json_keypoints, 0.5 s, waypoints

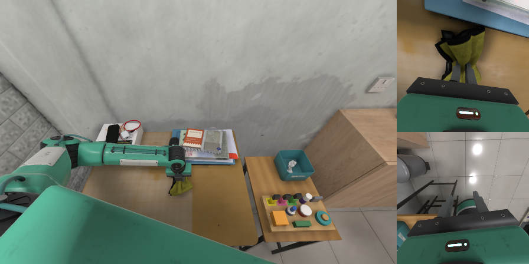R 375 -695 118, 1 1 -100, -89 -46 -1, 50. L 442 209 19, 2 0 -100, 31 -95 1, 12. Base. Head 17 49. Camera 127 20 779, 63 20 -75, 29 -96 0
{"right": {"points": [373.8, -696.0, 238.3, 405.8, -679.0, 118.7, 343.7, -711.2, 118.0]}, "left": {"points": [439.3, 209.7, 138.7, 447.0, 194.3, 18.9, 437.1, 224.4, 18.6]}, "base": [0.0, 0.0, 0.000], "head": [0.299, 0.850]}

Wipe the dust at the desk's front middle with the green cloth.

{"right": {"points": [374.9, -695.8, 237.5, 407.0, -678.8, 117.8, 344.8, -711.1, 117.1]}, "left": {"points": [391.7, 340.8, 130.4, 397.2, 329.2, 10.4, 389.0, 354.1, 10.4]}, "base": [0.2, 0.1, 0.000], "head": [0.297, 0.850]}
